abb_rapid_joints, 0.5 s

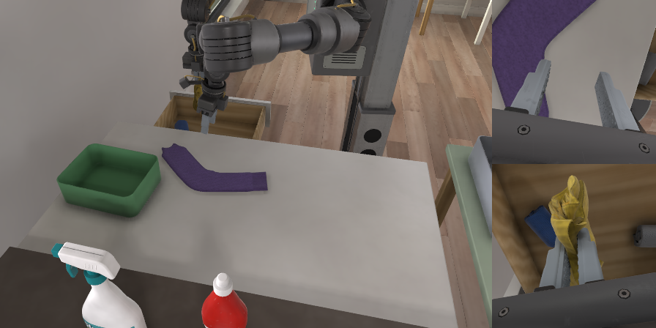R joints 93 8 -113 90 -68 3 89, 517 -79 881, 0 0 -100, -99 13 0, 9. L joints 103 44 -116 130 -67 -12 -23, 442 275 945, 17 -5 -98, -26 -96 0, 48. Torso joints 764. Base. Camera 282 1297 1663, 3 -76 -65, -100 -5 0
T_ROB_R: MoveAbsJ [92.6,8.2,-112.6,90.0,-67.8,2.6,89.3], vmax, fine, tool0;
T_ROB_R: g_MoveTo 9.2;
T_ROB_L: MoveAbsJ [103.5,44.5,-115.9,129.8,-67.4,-12.2,-23.2], vmax, fine, tool0;
T_ROB_L: g_MoveTo 48.1;
Set_torso [763.7];
Set_base [0.0,0.0,0.0];

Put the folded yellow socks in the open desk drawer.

T_ROB_R: MoveAbsJ [80.5,6.6,-116.7,79.9,-61.0,-4.9,85.4], vmax, fine, tool0;
T_ROB_R: g_MoveTo 5.1;
T_ROB_L: MoveAbsJ [103.4,44.5,-115.9,129.8,-67.4,-12.3,-23.1], vmax, fine, tool0;
